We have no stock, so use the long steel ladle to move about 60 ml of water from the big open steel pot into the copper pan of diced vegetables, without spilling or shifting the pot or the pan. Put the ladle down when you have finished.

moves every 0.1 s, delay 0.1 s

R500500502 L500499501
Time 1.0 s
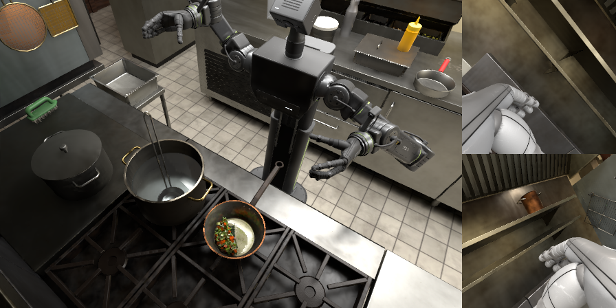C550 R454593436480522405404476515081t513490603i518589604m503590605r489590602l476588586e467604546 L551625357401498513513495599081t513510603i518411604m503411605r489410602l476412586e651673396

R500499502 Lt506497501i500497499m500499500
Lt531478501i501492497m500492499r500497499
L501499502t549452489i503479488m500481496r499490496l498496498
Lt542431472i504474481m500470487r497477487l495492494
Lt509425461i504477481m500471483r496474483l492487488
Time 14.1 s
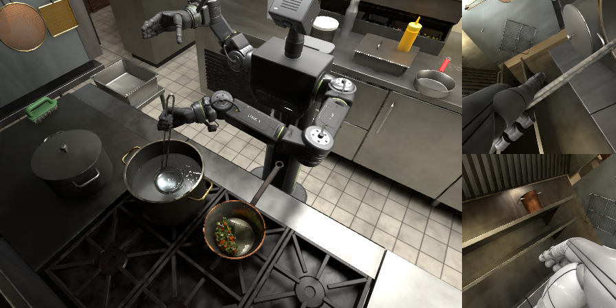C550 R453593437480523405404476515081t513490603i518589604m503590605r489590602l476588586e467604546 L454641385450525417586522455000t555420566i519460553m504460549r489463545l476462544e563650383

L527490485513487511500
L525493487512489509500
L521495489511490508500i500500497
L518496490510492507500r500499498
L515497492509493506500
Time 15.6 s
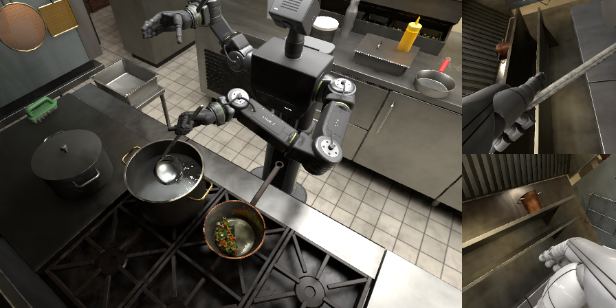C550 R454593437480523405404476515081t513490603i518589604m503590605r489590602l476588586e467604546 L466638377463537415588545481000t555420566i519460553m504461549r490463544l476462544e568655380

hold
hold
hold
hold
hold
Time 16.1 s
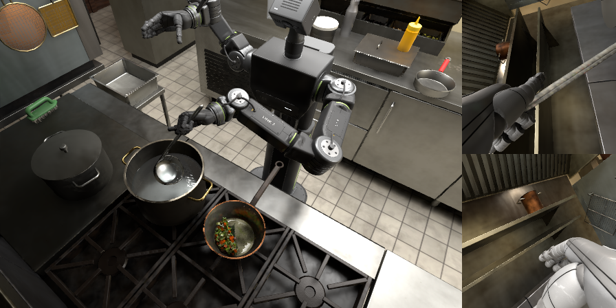C550 R454593437480523405404476515081t513490603i518589604m503590605r489590602l476588586e467604546 L466638377463537415588545481000t555420566i519460553m504461549r490463544l476462544e568655380

hold
hold
hold
hold
hold
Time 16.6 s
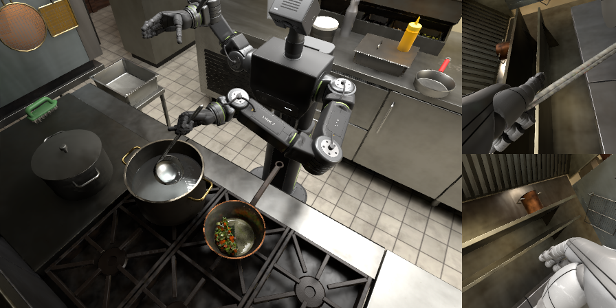C550 R454593437480523405404476515081t513490603i518589604m503590605r489590602l476588586e467604546 L466638377463537415588545481000t555420566i519460553m504461549r490463544l476462544e568655380

hold
hold
hold
hold
L502499500501500501500
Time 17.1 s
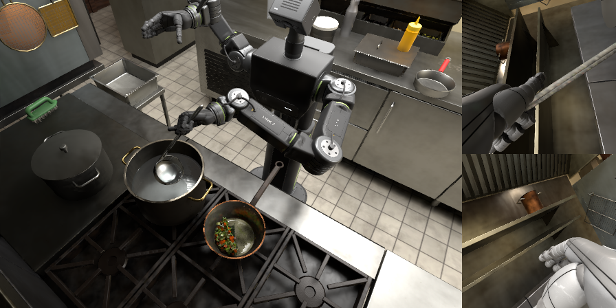C550 R454593437480523405404476515081t513490603i518589604m503590605r489590602l476588586e467604546 L466638377463537415588545481000t555420566i519460553m504461549r490463544l476462544e568655380

hold
hold
hold
hold
hold
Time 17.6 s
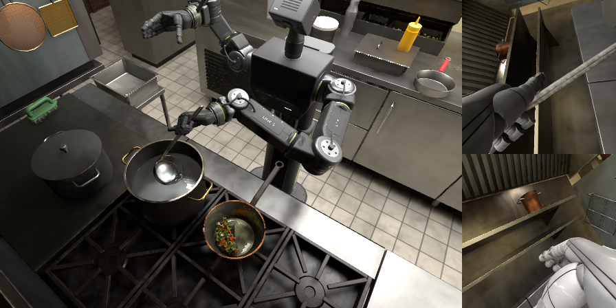C550 R454593437480523405404476515081t513490603i518589604m503590605r489590602l476588586e467604546 L466638377463538415588545482000t555420566i519460553m504461549r490463544l476462544e568655380

hold
hold
hold
hold
hold
